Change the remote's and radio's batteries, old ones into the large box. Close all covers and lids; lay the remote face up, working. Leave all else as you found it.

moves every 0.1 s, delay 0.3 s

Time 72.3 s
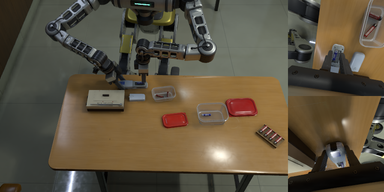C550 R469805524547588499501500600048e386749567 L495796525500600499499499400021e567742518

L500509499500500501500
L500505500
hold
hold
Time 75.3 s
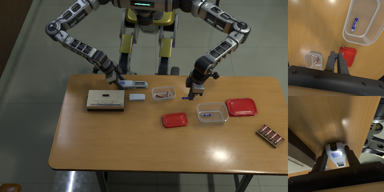C550 R469805524547588499501500600048e386749567 L552785483485599501502501400009e606732538

L530507477499499503500
L520506484
L510503491500500501500
hold
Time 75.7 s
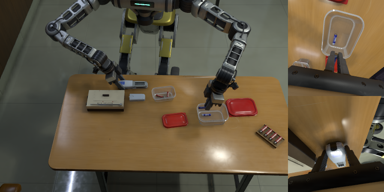C550 R469805524547588499501500600048e386749567 L570787470479598500504500400009e606731538

L500500500
hold
L500501500
L499506500
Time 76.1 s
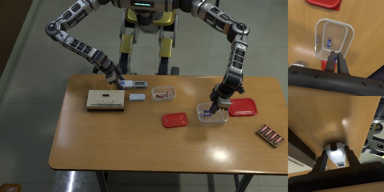C550 R469805524547588499501500600048e386749567 L574788467478597500504500400009e605732536

L499513501
L499522501
L499528501499500500500
L499528501
L500524501
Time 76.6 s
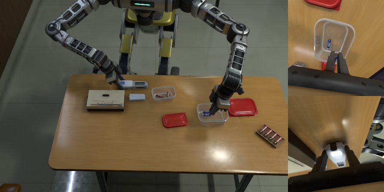C550 R469805524547588499501500600048e386749567 L573792467478598500504500400009e604734536

L500517500
L500509500500500500510
L500503500500500500504
hold
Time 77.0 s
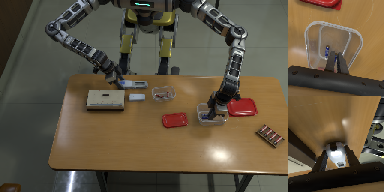C550 R469805524547588499501500600048e386749567 L573803467478598499504500400009e603738536

hold
hold
hold
L500492500
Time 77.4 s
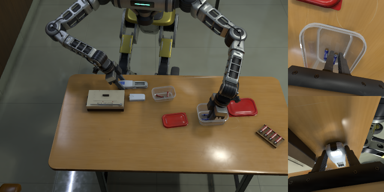C550 R469805524547588499501500600048e386749567 L573805467478598499504500400013e603738536

L500482500
L499472500
L496467503500500499506
L486470509500499498500e506487503
L474479516501498497500e504490502
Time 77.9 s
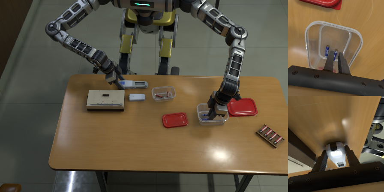C550 R469805524547588499501500600048e386749567 L573799467478598499504499400013e604737537

L464489522501498496500e502494501
L459496525500498496500
L457499526500498496500
L457501527501498496500
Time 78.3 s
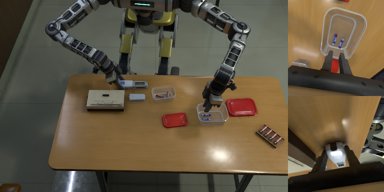C550 R469805524547588499501500600048e386749567 L565788472481598499506500400019e606732538

L457503527501499496500
L457505527501499496500
L457505526501498496500
L457505526501498496500e477501482
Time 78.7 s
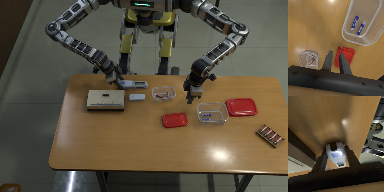C550 R469805524547588499501500600048e386749567 L546788484488599498508499400019e604732536

L457504526501498495500e473503481
L459504525501498495500e469505481
L467504521501498496500
L478502514500498497500
